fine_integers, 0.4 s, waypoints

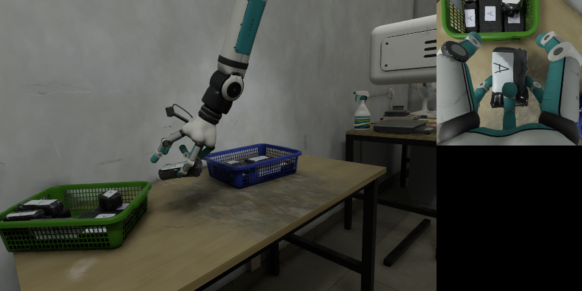R 636 251 155, 40 39 -83, -7 -89 -45, 76, tips 0 -81 146, 76 -25 146, 22 28 148, 13 -17 93, -33 -12 148. Camera -12 642 356, 76 -62 -20, -64 -76 -7
63616,25091,15504,-26396,2225,-5282,7587,0,-8120,14632,7559,-2467,14649,2163,2813,14807,1272,-1686,9275,-3294,-1179,14796

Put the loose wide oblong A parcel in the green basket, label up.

65405,30450,16325,-26378,2468,-5387,6132,0,-8055,14657,7614,-2504,14643,1750,2388,14626,1271,-1682,9352,-2754,-897,14620
